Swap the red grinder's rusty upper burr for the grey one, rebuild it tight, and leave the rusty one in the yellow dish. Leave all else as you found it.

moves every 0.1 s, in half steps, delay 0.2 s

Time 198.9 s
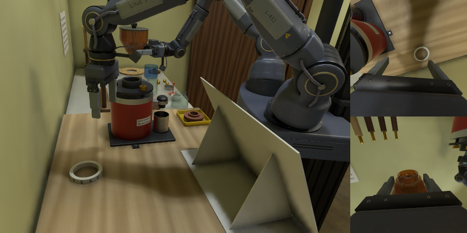C525 R457552522415500448552500415079e545484546 L456576410500600500489500401107e527482402

L469596447499462502500
L470592450499464502500
L475580460499470502500
L483566468500478500500
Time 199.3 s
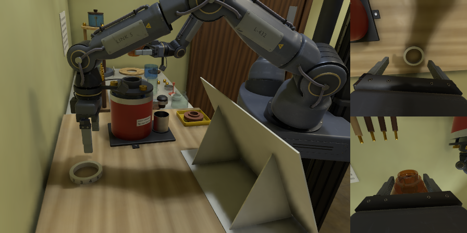C525 R457552522415500448552500415079e545484546 L449596399500600500515500401107e519497399

L493538484
hold
hold
hold
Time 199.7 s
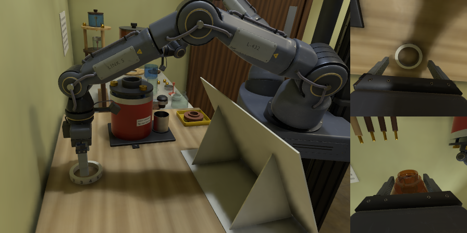C525 R457552522415500448552500415079e545484546 L445607394500600500528500404107e514510397

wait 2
L501518498
L501538496499498502500
L503548497
L503540499
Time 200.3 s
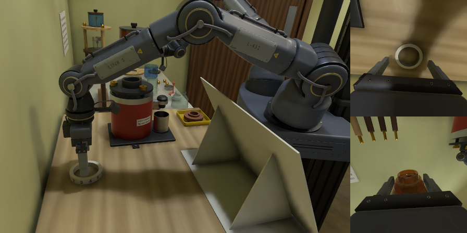C525 R457552522415500448552500415079e545484546 L445608394500600500528500404107e514510397

L502524501502500501500
hold
hold
L503498499500500500475
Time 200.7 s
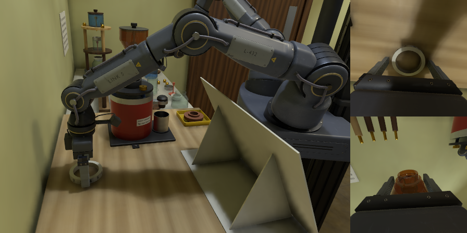C525 R457553522415500448552500415079e545484546 L445617394500600500529500404107e512516397

hold
hold
hold
hold
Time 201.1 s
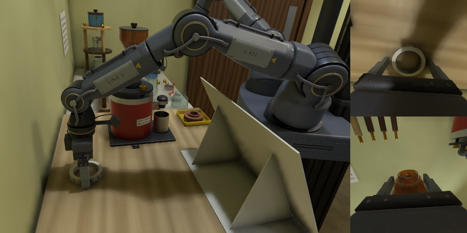C525 R457552522415500448552500415079e545484546 L445617394500600500529500404105e512516397

hold
hold
L503498499500500500494
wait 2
L501474503
L503446508
L510422523
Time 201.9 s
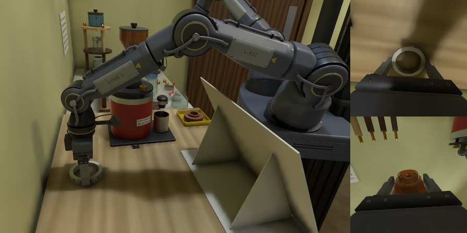C525 R457552522415500448552500415079e545484546 L445617394500600500529500404087e512516397

L517412539
L519404550
L522404554
L524404554
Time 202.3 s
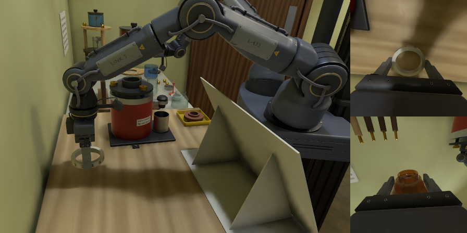C525 R457552522415500448552500415079e545484546 L447604398499600500529500404087e515505399

L524404554
L521404555
L521406555
L523406556
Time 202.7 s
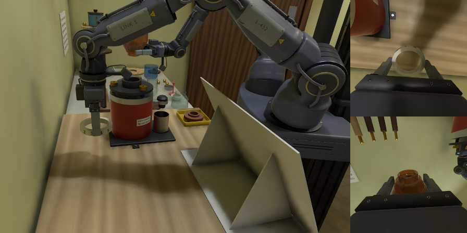C525 R457552522415500448552500415079e545484546 L452582411499600500529500404087e524488406

L523408556
L527426568
L533450581e526476544
L539476594
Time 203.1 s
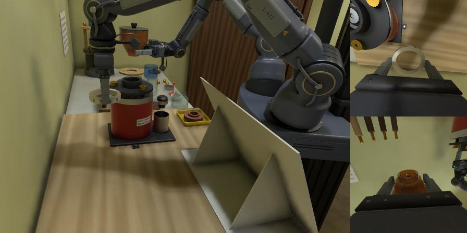C525 R457552522415500448552500415079e545484546 L455565421499600500529500404087e529481409

L539488599
L539496603
L538498601
L531510576
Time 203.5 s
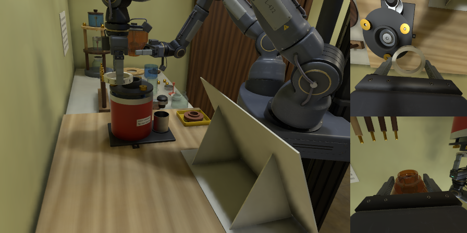C525 R457552522415500448552500415079e545484546 L462559439500600500529500404087e534476418

L521518551
L510516523
hold
hold
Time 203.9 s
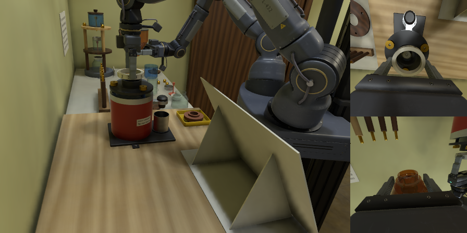C525 R457553522415500448552500415079e545484546 L468561456500600500529500404087e536476426

L503498497
hold
L501502496
L500506496
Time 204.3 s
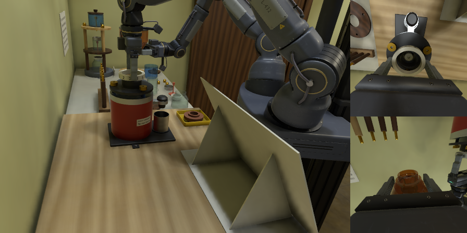C525 R457552522415500448552500415079e545484546 L468562457500600500529500404087e536477427

L502510494
L501510496
L503510497
L501510498
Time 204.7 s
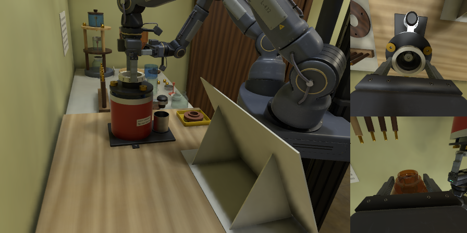C525 R457553522415500448552500415079e545484546 L468563457500600500529500404087e536477427

L503512499
L503510499
L503510499
L503510497
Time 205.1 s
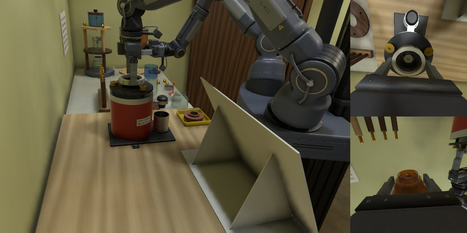C525 R457553522415500448552500415079e545484546 L468566457500600500529500404087e535478427

L503512497
L501510498
L501508498
hold
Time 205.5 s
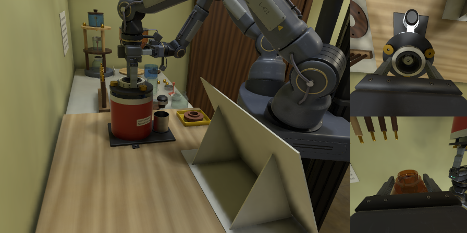C525 R457552522415500448552500415079e545484546 L468569457500600500529500404087e535479427

hold
hold
L503498499500500500515
hold
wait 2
